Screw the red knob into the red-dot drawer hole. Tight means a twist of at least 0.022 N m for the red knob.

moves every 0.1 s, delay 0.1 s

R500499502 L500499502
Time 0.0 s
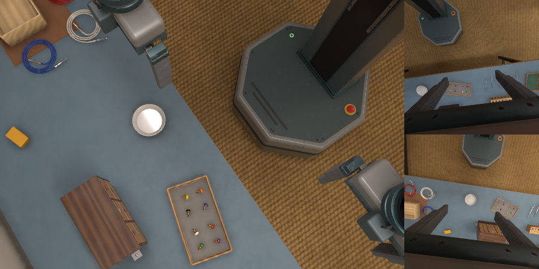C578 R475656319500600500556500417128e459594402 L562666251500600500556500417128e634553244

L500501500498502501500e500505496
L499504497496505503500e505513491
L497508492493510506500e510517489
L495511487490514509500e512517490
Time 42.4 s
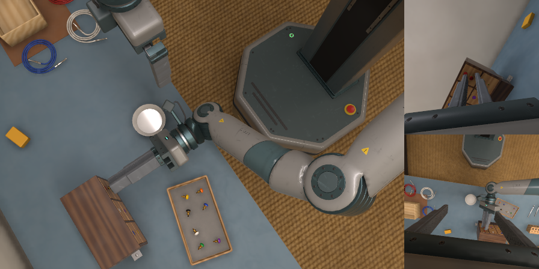C578 R475656319500600500556500417128e459594402 L449720266417501444456561566020e563672263

L502498500557500540500
L501499501557500541500e520526506
L501499500557500541500
L501499501557500541500
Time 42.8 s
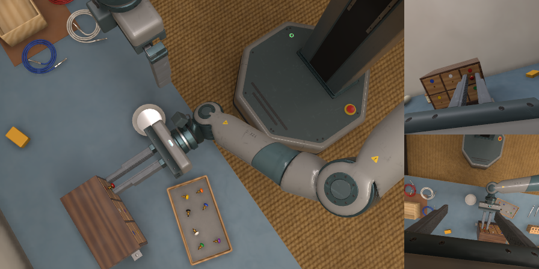C578 R475656319500600500556500417128e459594402 L449720266417500444444493583020e570681264

L501499500557500540500e517524511
L501499501557500540500
L501498501557500540500e514521513
L502499501557500540500
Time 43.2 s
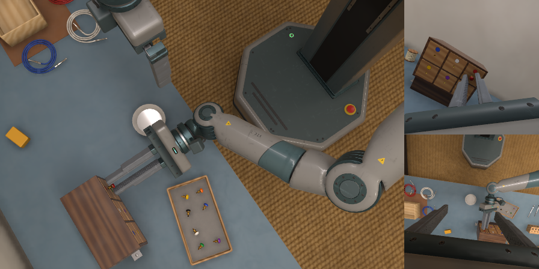C578 R475656319500600500556500417128e459594402 L449720266417501444470416544020e576689268

L502499500557500540500
L502499500558500540500e512520516
L501499501558500540500
L501498501558500540500e510518517
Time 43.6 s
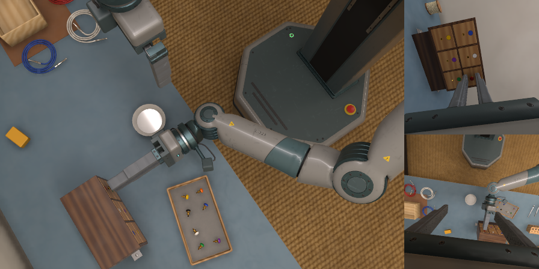C578 R475656319500600500556500417128e459594402 L449720266417501444509401486020e582697273

L501499501557500540500
L501499500557500540500e509517519
L501499500557500540500
L501499501558500540500e507515521
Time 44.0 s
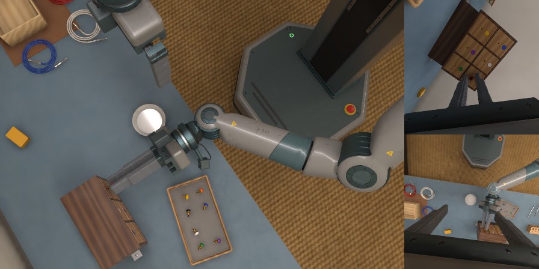C578 R475656319500600500556500417128e459594402 L449720266417501445549455425020e586703279

L502499501558500540500
L502498500558500540500e505514522
L501498500558500540500
L501499500558500540500e503512523
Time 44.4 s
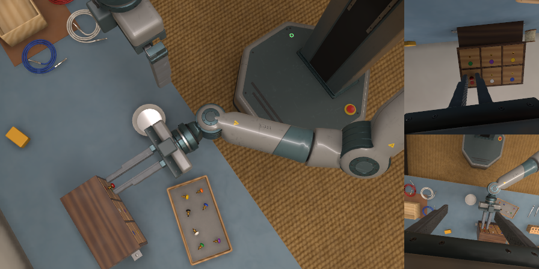C578 R475656319500600500556500417128e459594402 L449720266416500445553526419020e589708287

L501499501556500539500
L502499501550499535500
L502499501541500528500e500508518
L501499500527500518500
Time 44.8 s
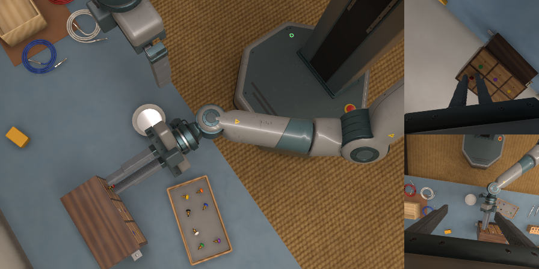C578 R475656319500600500556500417128e459594402 L449720267417500445527587460020e590712295

L501498500
hold
hold
hold
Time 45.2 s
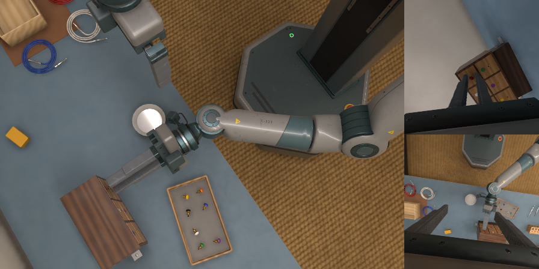C578 R475656319500600500556500417128e459594402 L449720266416500445523591466020e591713296

L501499500493500496480
L501499500485500491500
L501499500472500482500e495493487
L501499500461500474500
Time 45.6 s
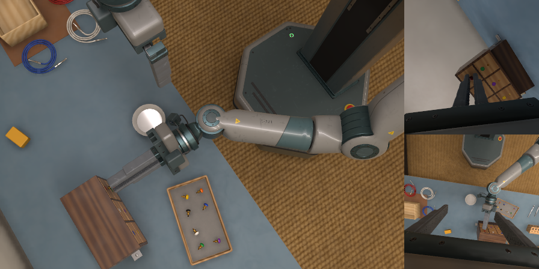C578 R475656319500600500556500417128e459594402 L449720267416500445531582453010e590712294

L501499500452500467500e493488477
L501499500447500463500
L501499500444500461500
L501499500442500461500e490484476
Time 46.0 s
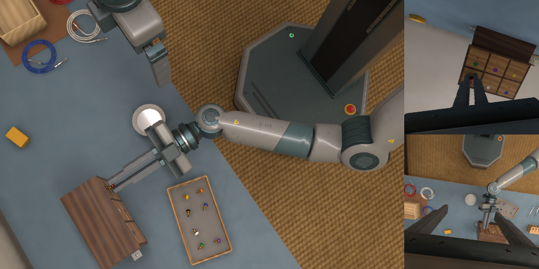C578 R475656319500600500556500417128e459594402 L449720267417500445555513417010e589708287

L501499500442500460500
L501499500442500460500
L501499500442500460500e488482479
L501499500442500461500
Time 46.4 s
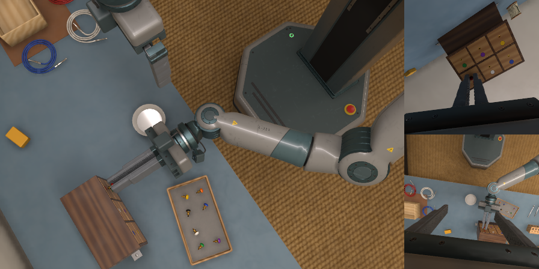C578 R475656319500600500556500417128e459594402 L449720267417501444546444431010e585703279

L501499500442500461500e486480480
L501499500443500460500
L501499500443500460500
L501499500442500460500e485479484
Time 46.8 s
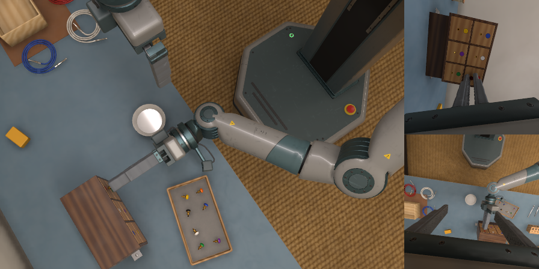C578 R475656319500600500556500417128e459594402 L449720267417501444507401488010e581697273

L501499500442501460500
L501499500442500460500
L501499500442500461500e482477488
L501499500442500461500
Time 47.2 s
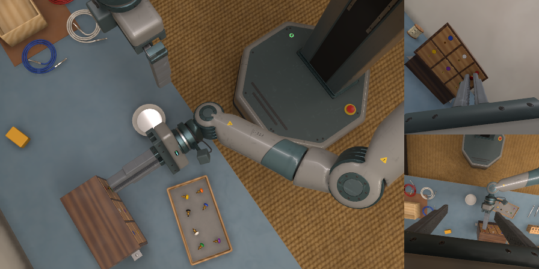C578 R475656319500600500556500417128e459594402 L449720267417500444464423553010e576690268

L501499500443500460500
L501499500443500460500e480475491
L501499500443500460500
L501499500442501460500
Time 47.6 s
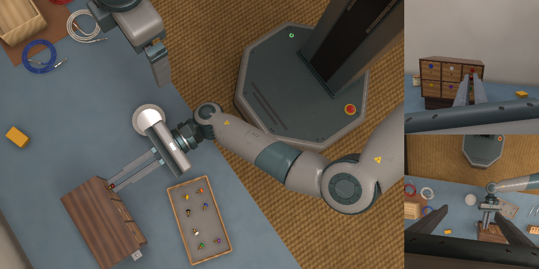C578 R475656319500600500556500417128e459594402 L449720267417500444444496583010e570681264

L501499500442501460500e478473495
L501499500442500460500
L501499500443500460500
L501499500444500461500e477473501
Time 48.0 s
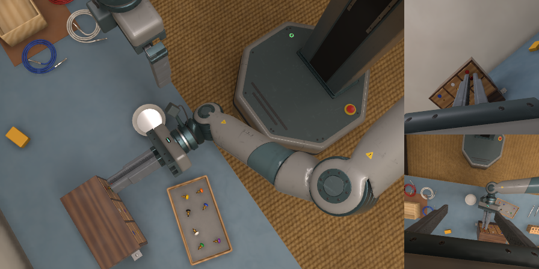C578 R475656319500600500556500417128e459594402 L449720266417500444465578552010e563672263

L501499500450500465500
L501499500459500472500
L501499500474500482500
L501499500487500491500
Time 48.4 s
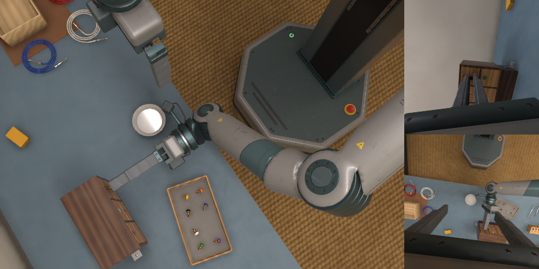C578 R475656319500600500556500417128e459594402 L449720266417500445491599512010e557665264

hold
hold
hold
L501499500506500504510
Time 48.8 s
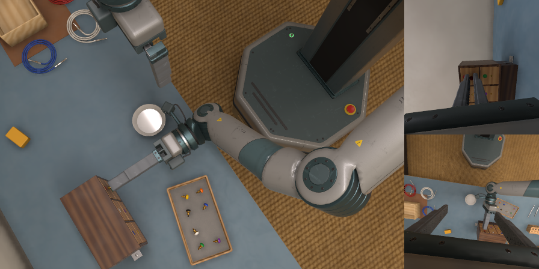C578 R475656319500600500556500417128e459594402 L449720266417500445494599508010e556665264

L501499500514500510500
L501498500528500519500
L501498500539500527500e514517499
L501498501548500533500
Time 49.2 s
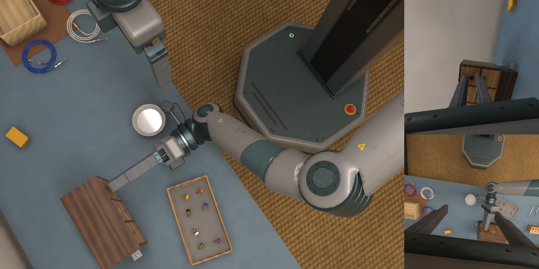C578 R475656319500600500556500417128e459594402 L449720266417500444477591535020e560668263

L501498501553500537500
L501499501556500539500
L502499500557500540500e520527505
L502499500557500541500
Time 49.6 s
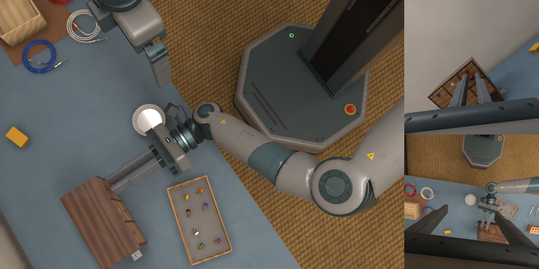C578 R475656319500600500556500417128e459594402 L449720266417501444448534578020e567677263

L501498500557500541500
L501499501557500541500e517524510
L501499501557500540500
L501499501557500540500
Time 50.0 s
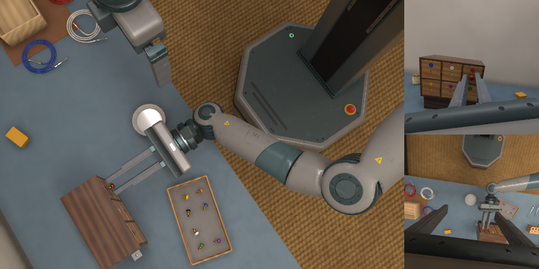C578 R475656319500600500556500417128e459594402 L449720266417500444451453573020e573686266

L501499500557500540500e515522513
L502499500557500540500
L502498500557500540500
L502499501558500540500e512520516
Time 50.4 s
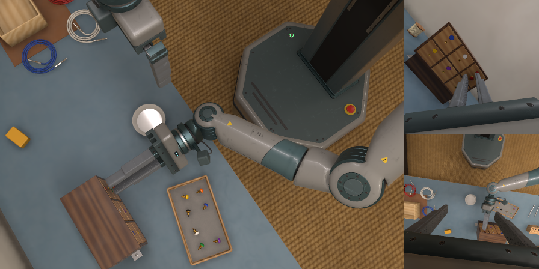C578 R475656319500600500556500417128e459594402 L449720266417501444491401512020e579693270

L501499501558500540500
L501499501558500540500
L501499501557500540500e509518519
L501499500557500540500
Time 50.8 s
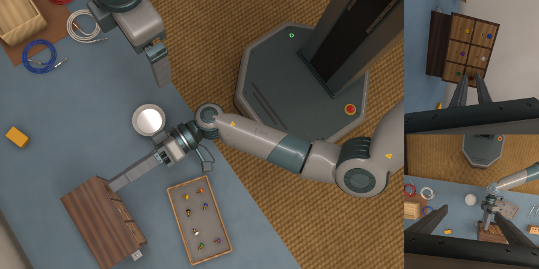C578 R475656319500600500556500417128e459594402 L449720266417501445530417454020e584700276

L501498501557500540500
L501499501558500540500e507516521
L502499501558500540500
L501499500558500540500e505513521
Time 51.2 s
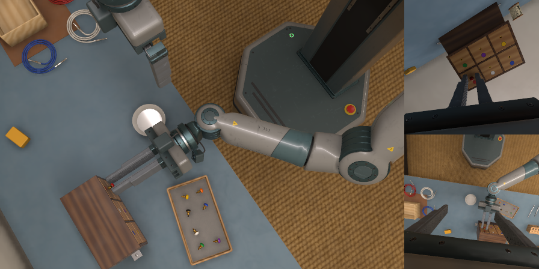C578 R475656319500600500556500417128e459594402 L449720266416501445554485417020e587706283

L501498500558500540500
L501499500558500540500e503512523
L502499501556500539500
L502499500550499535500
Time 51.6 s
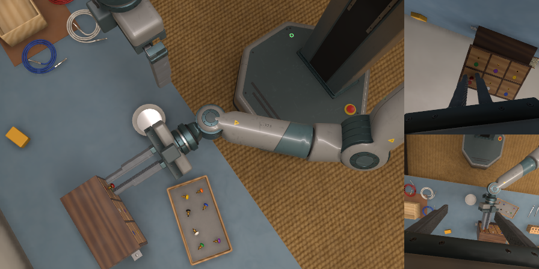C578 R475656319500600500556500417128e459594402 L449720266416500445543563435020e590711291

L502499501541500528500e500507518
L501499500527500518500
L501498500
hold
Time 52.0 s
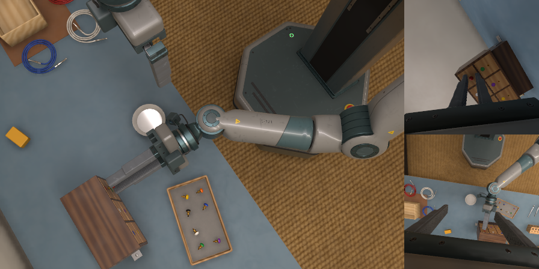C578 R475656319500600500556500417128e459594402 L449720266416500445523591465020e590713296

hold
hold
L501499501493500496480
L501499501485500491500
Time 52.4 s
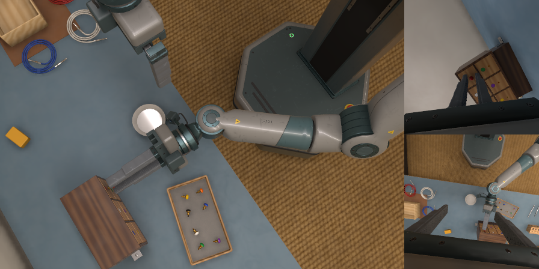C578 R475656319500600500556500417128e459594402 L449720266416500445524590464011e591713296

L501499500472500482500e495494487
L501499500461500473500
L501499500452500467500e494488478
L501499500447500463500
